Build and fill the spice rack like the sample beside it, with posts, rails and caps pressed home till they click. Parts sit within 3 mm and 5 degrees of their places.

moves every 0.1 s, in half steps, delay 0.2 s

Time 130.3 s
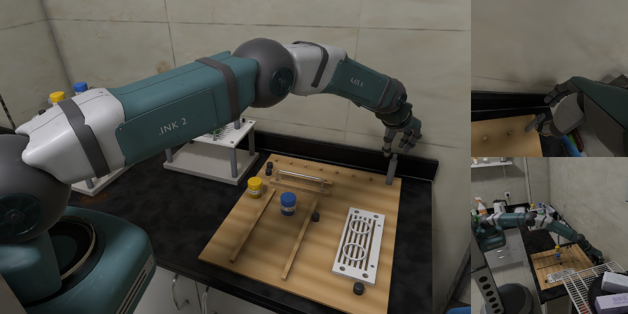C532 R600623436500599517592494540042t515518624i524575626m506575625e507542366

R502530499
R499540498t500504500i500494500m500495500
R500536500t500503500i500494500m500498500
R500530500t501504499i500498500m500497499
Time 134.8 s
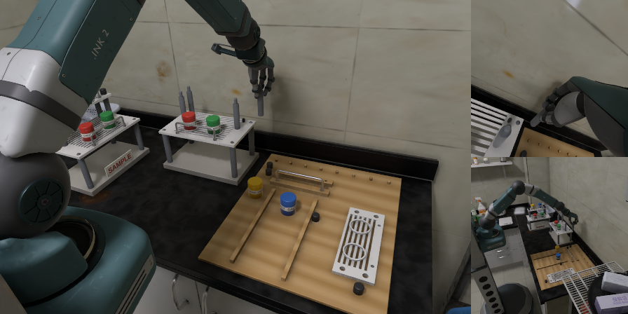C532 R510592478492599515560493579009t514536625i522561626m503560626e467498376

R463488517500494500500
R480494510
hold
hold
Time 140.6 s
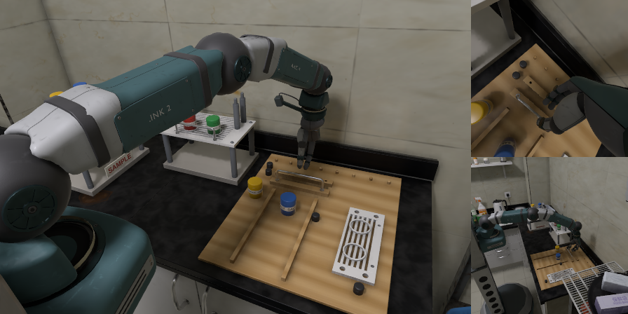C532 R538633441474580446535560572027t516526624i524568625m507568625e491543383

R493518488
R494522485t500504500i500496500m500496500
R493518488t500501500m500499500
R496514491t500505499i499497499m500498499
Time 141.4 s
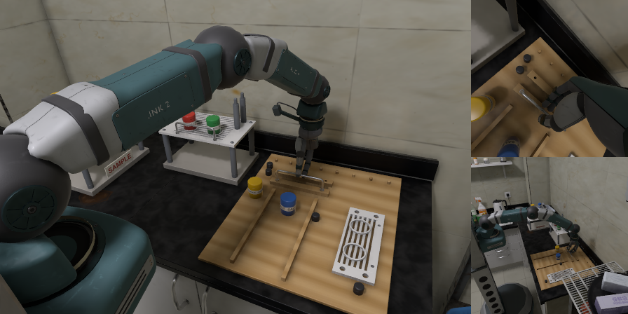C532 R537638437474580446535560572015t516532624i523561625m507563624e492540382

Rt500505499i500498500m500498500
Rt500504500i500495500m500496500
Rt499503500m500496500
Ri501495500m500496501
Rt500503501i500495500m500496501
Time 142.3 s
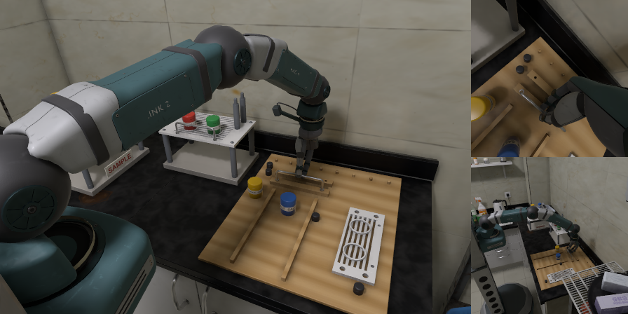C532 R537638437474580446535560572003t515536625i524554626m507555626e492540382

Rt501510497
Rt501508498m500498499
Ri499496498
hold
hold
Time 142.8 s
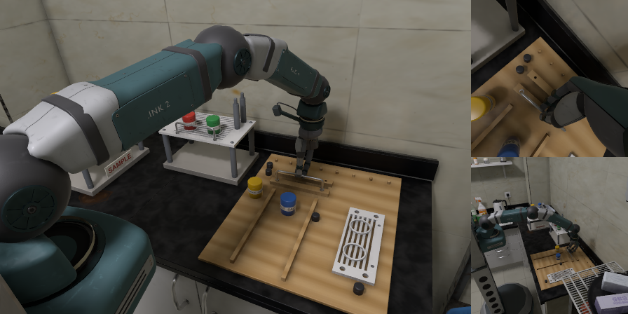C532 R537638437474580446535560572002t515537624i524554626m507555625e492540382

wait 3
R500498500500502500500
R500494500
R500488500
R500482500
R500480500
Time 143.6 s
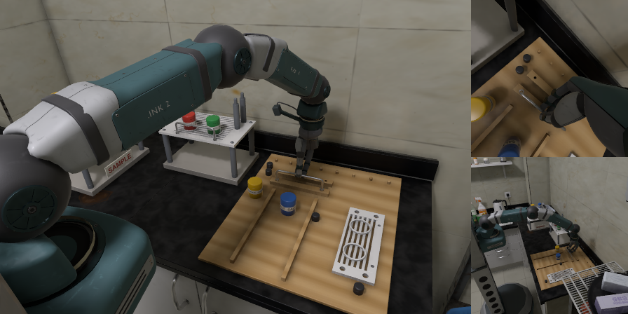C532 R537638437474580446535560572002t515537624i524554626m507555625e492540382

R500480500
R500486500
hold
hold
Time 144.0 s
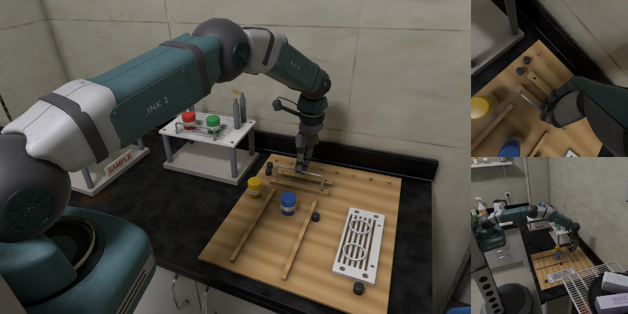C532 R537634437474580446535560572002t515538624i524554625m507555625e491537382

hold
R506498491498506501500
R513498478498516501500
R526496461498528501500
R535494447498540501500
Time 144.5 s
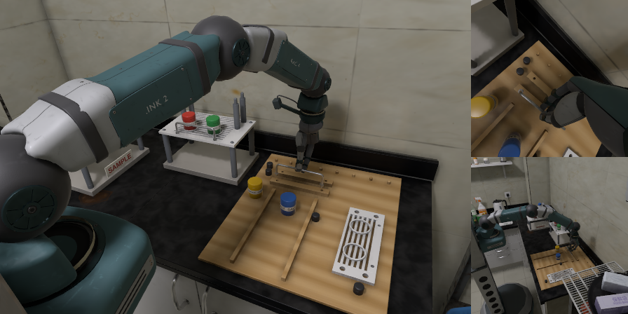C532 R537633436473580446536560571002t515538624i524554625m507555625e492536381

R547494429498554501500
R553494414498566501500
R559492405498570501500
R558490403497572502500
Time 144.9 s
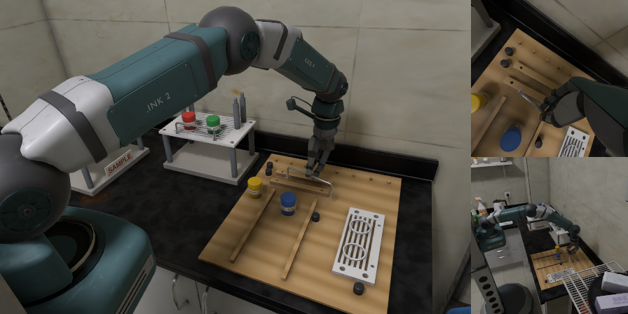C532 R543632426458579455554561558002t515538624i524554625m507555625e496532376

R558492403497572502500
R556492404497570502500
R555494403497570502500
R554494401496572501500
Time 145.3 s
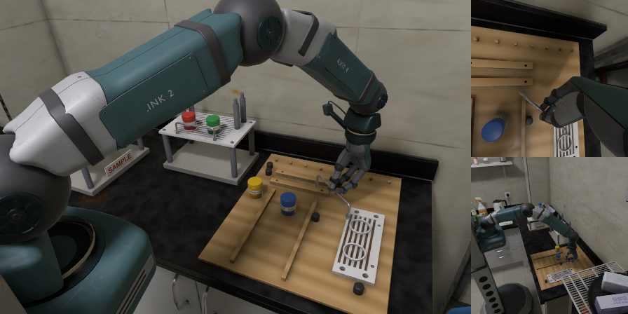C532 R555631407440578481574563522002t515538624i524554625m507555625e503526364

R551498408496568501500
R547504416496562501500
R534518435497548502500
R523528456498532501500
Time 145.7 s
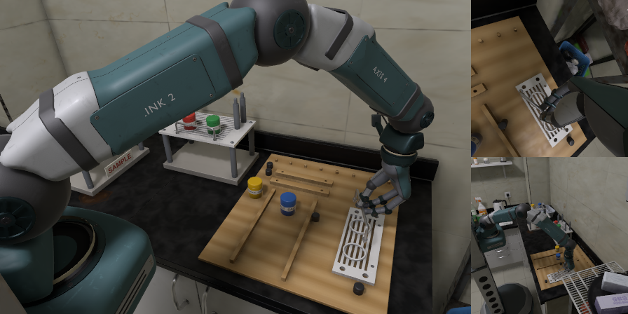C532 R565630390437577507576564486002t515538624i524554625m507555625e509523352

R510526480500516500500
R504518495
R501510502500500500500
R498504501
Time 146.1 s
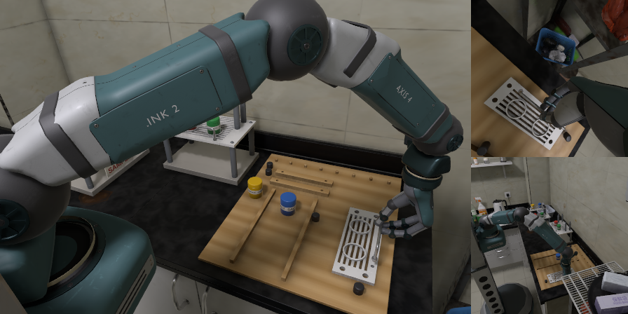C532 R572634378441577525567564462002t515538624i524554625m507555625e512526347

R498500501
hold
hold
hold
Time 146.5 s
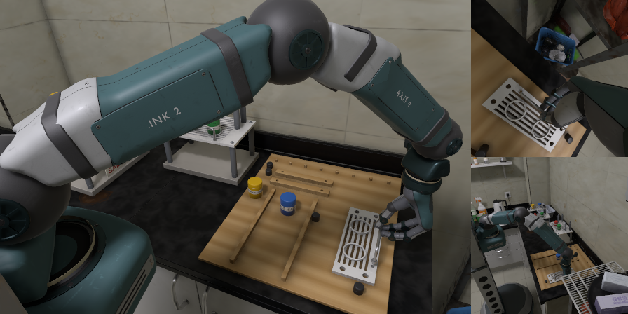C532 R572635378441577525567564462002t515538624i524554625m507555625e513527347

R498506501
R498512501
R498512501
R500506500
R500504500
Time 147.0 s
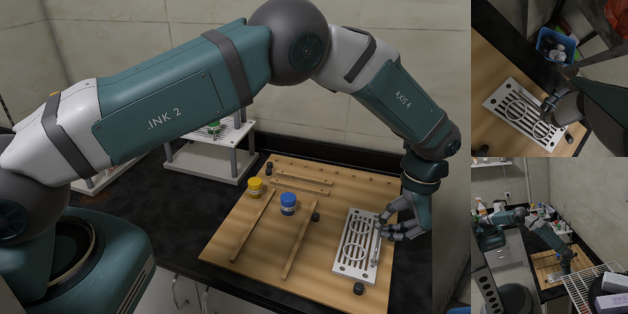C532 R571636378441577525567564462002t515538624i524554625m507555625e513528347

R500506500
R500508500
R500508500
hold
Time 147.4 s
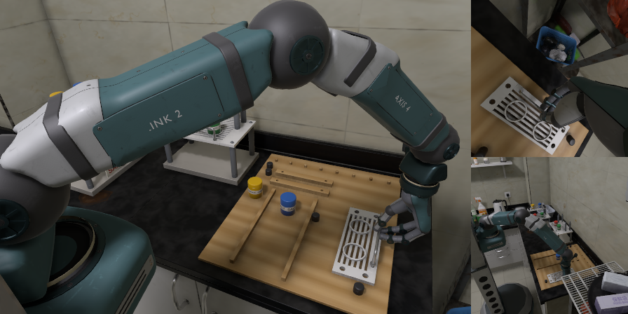C532 R571638379441577525567564462002t515538624i524554625m507555625e513528347

R500502500
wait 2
Rt500504499i499498499m500499499
Rt500501500i500501500m500500501
Rt500498500i500502500m500502500
Rt500496500i500504500m500504500
Ri500504500m500504500
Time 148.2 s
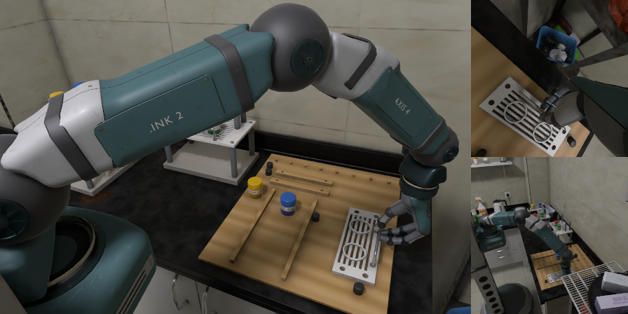C532 R571639379441577525567564462003t515536625i524555625m507555626e513529347

Rm500503500
Ri500503500m500502500
hold
R502498499
R503496498
R506494495
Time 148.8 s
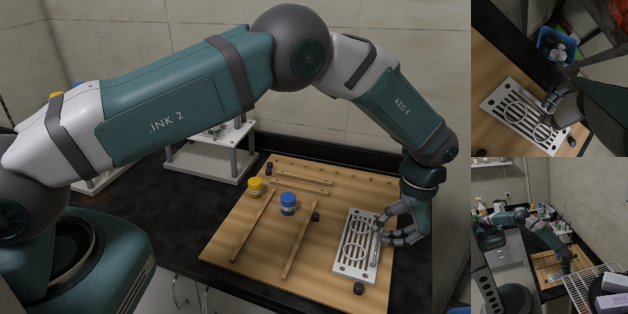C532 R571639379441577525567564462012t515533625i524560625m507560625e513529347

R509496496
R508502497500502500500
R503510498
R502512499
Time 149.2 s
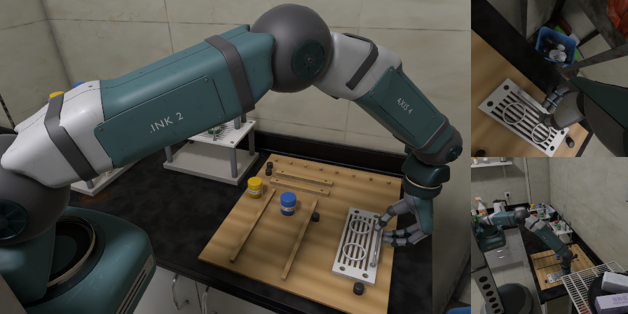C532 R573638378441577525567564462012t515533625i524560625m507560625e514530347

R500514500t500501500
R500514500t501503499
R497512500
Rt502506499
